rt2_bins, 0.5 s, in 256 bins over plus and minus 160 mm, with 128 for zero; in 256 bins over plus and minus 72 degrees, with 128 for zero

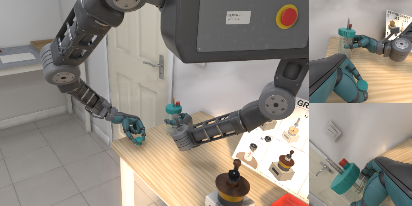R 450 7 68, 90 37 -24, 39 -92 1, 59, tips 15 10 124, 21 83 125, 4 84 125, -12 85 122. L 354 180 41, -64 -29 -71, -41 91 -1, 13, tips 15 -28 124, 16 -67 125, 7 -44 64, -10 -42 57. Base. Camera -594 312 635, 89 -19 -41, -20 -98 1

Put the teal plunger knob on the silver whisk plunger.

0 128 128 128 128 128 128 139 128 128 128 127 128 128 129 128 128 129 129 128 156 86 184 128 128 137 255 128 128 128 128 128 128 128 128 128 128 128 128 128 128 128
